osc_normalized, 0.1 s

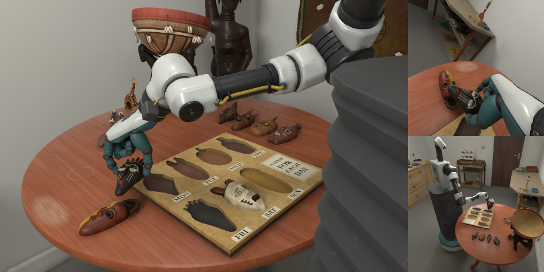R 383 -441 77, 2 -2 -100, 94 -34 2, 34, tips 15 12 124, 15 77 125, 7 45 63, -10 41 57, -22 41 51. Base. Camera 337 195 436, -16 -89 -42, -98 20 -4

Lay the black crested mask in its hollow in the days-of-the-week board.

[-0.122, 0.096, 0.002, -0.004, 0.003, 0.198, 0.60, 0.000, 0.000, 0.000, 0.000, 0.000, 0.000, 0.000, 0.000, 0.000, 0.000, 0.000, 0.000, 0.000, 0.000, 0.000, 0.000, 0.000, 0.000]
